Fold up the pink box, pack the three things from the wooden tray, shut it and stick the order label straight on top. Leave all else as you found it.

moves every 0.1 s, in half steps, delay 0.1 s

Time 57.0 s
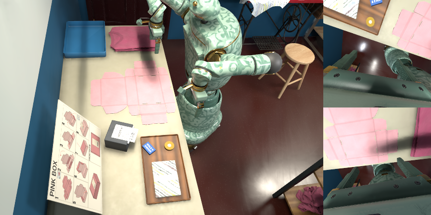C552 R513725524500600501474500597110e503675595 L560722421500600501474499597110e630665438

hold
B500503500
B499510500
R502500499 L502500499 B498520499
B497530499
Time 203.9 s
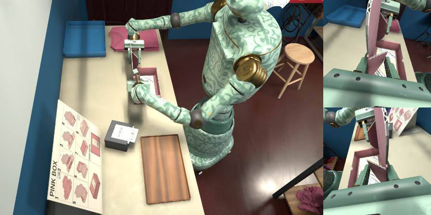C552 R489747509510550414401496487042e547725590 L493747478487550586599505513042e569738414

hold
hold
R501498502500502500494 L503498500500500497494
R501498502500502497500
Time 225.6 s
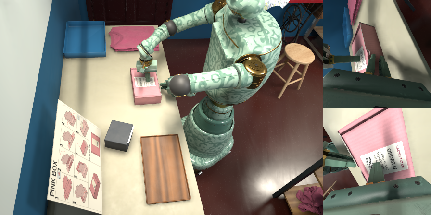C552 R512767497513599492401513498000e536722566 L527773493436557552544582464012e541688420

R544502509 L500500500
R538502507
R521502504
R508502501
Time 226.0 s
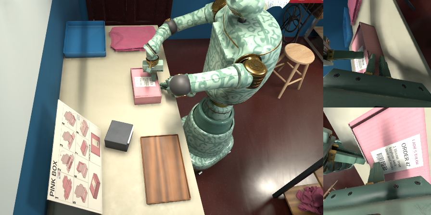C552 R519767498513599492401513498000e538722570 L527773493436557552544582464012e541688420

hold
hold
R498470514500500500540 L508480481500500500528
R492440533 L516460461
R483436558 L513448450
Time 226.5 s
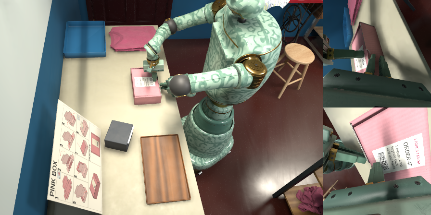C552 R519764500513599492401513498012e536718573 L528770491436557552544582464029e542684416

R480456577e502472563 L507448452e522454433
R476470591e512480569 L500448453e531458424
R474474592502500499500e516478568 L497446452e538458421
R474472589e518474564 L494446452e545458424
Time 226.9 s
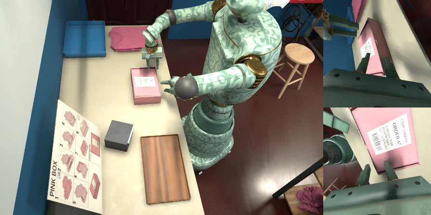C552 R514755516514599492401513498040e538713587 L529759480437557552544582463040e547675402

R476472591e520474560 L494446452e552460423
R476472591e522474559 L494446452e560462423
R478474584e521476552 L495450456500502500500e561468432
R487482552 L497468472
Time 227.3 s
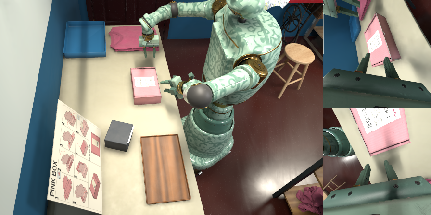C552 R509749535514599492401514498040e542708599 L528748470437558552545582464040e559667386

R496494521
hold
hold
hold
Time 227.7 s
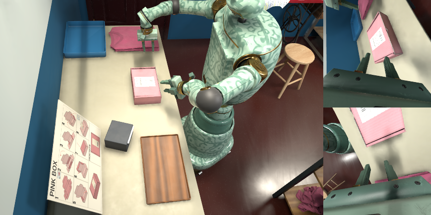C552 R508748540514599492401514498040e543707600 L527746468437558552545582463040e561666385

hold
hold
hold
hold
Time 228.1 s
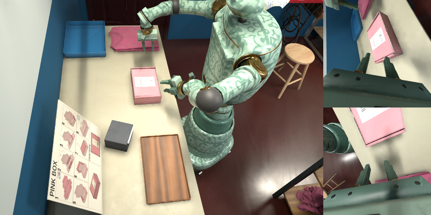C552 R508748540514599492401514498040e543707600 L527746468437558552544582463040e561666385

hold
hold
hold
hold
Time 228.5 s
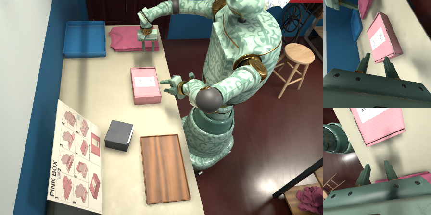C552 R508748540514599492401514498040e543707600 L527746468437558552544582463040e561666385

hold
hold
hold
hold
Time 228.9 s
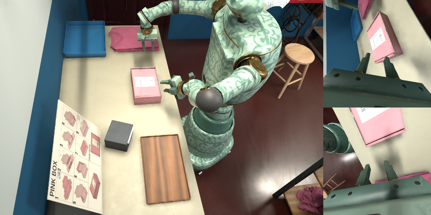C552 R508748540514599492401514498040e543707600 L527746468437558552544582463040e561666385

done
